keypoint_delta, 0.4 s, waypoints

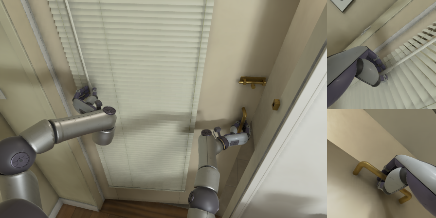R 390 774 732, 39 1 92, 92 -1 -39, 0, tips 16 43 135, 23 60 138, 6 56 138, -12 55 134. L -311 584 740, 8 1 100, 100 0 -8, 18, tips 16 -35 137, 24 -68 138, 6 -69 138, -13 -70 134. Camera 1776, 1 68 73, 100 -1 0

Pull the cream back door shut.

R500500500499500501499500501t502521491i499487494m500493495r500501500 L526500502455500508446500491t500500500i500500500m500501500r500500500
